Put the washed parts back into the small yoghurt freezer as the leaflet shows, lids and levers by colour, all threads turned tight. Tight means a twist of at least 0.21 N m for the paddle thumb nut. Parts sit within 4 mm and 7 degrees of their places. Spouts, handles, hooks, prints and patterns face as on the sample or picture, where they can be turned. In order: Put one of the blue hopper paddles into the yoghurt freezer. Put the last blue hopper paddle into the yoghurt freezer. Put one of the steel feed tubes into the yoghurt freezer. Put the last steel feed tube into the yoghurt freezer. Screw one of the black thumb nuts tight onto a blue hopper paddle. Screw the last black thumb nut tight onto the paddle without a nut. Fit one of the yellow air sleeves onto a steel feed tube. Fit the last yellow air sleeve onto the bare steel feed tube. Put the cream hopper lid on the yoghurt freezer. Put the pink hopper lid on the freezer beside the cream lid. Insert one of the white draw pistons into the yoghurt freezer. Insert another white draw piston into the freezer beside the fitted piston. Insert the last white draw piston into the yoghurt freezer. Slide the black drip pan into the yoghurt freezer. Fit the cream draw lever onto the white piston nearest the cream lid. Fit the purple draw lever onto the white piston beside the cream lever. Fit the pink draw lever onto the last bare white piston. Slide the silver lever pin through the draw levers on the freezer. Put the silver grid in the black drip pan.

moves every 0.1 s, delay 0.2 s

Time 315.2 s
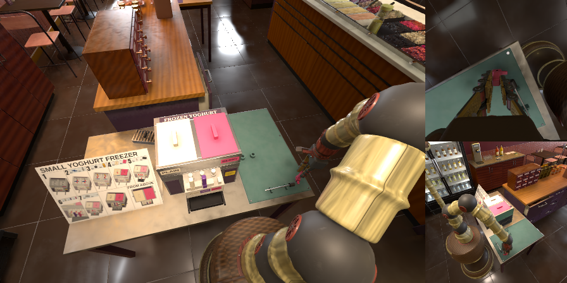C555 R608698351500600501479501402016e569548294

R489481496500481500500
R486481495500480500500
R483482494500480500500
R481482492500480500500
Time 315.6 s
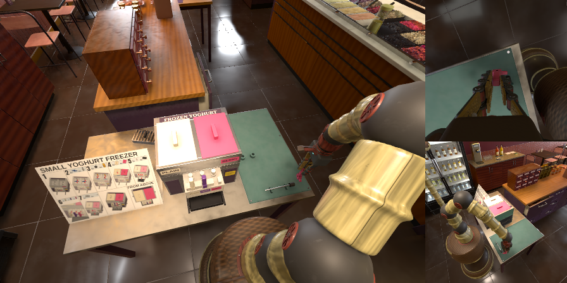C554 R605690350501600501501501400016e564544289

R479483491500480501500
R477483492499479501500
R476484492499480501500
R475485491500480500500
